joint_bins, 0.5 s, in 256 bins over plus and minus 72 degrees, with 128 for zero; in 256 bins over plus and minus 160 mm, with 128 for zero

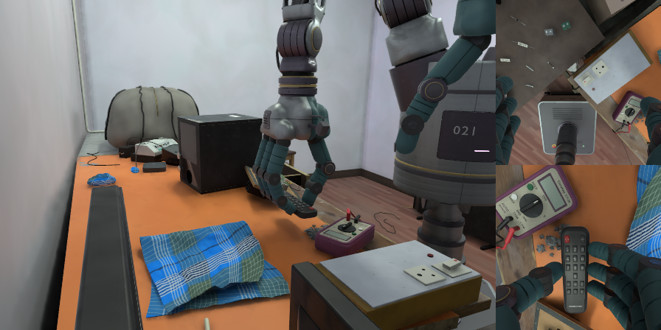R joints 10 43 -23 117 -9 12 33, 527 -424 844, 2 1 -100, 63 -78 1, 38, tips 0 -39 232, 37 27 234, 0 27 234, -37 27 235. L joints -29 55 -9 84 -15 50 123, 717 -97 1028, 0 0 -100, 0 -100 0, 202, tips 0 120 232, 37 -117 234, 0 -117 234, -37 -117 234. Torso joints 197. Camera 1294 -272 1117, -92 -32 -25, -33 94 0

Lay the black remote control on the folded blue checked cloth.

127 128 127 127 128 130 129 30 128 128 128 128 128 128 128 128 128 128 128 128 128 128 128 128 128 128 128 255 128 128 128 128 128 128 128 128 128 128 128 128 128
